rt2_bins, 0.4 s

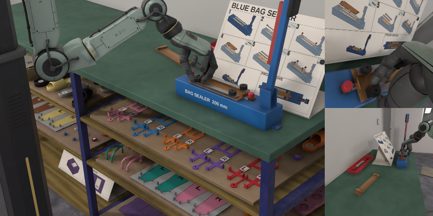R 459 -221 91, 1 0 -100, 67 -74 1, 16, tips 4 40 146, 31 71 150, 14 79 151, -14 52 67. Base. Camera -673 -1319 795, 59 66 -46, 73 -68 -5

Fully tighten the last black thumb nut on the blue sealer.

0 128 128 135 128 128 128 187 138 122 130 128 135 129 125 130 127 128 125 137 128 128 128
